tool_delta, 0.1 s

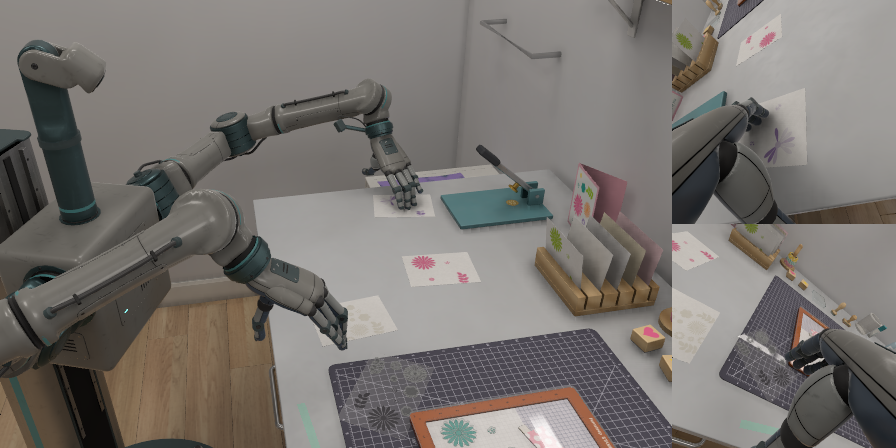R -62 597 690, 0 100 0, 100 0 1, 93, tips 15 -10 122, 21 103 119, 4 105 123, -13 105 119, -28 101 98. L 95 726 1321, -6 99 10, -48 -11 87, 93, tips 15 37 105, 21 -131 99, 4 -133 102, -13 -132 99, -32 -124 76. Camera 1508, -1 52 85, 100 2 0

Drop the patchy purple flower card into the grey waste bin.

R500500500 L485530503499501490500t500500501i500500500m499503502r500499500l500500500
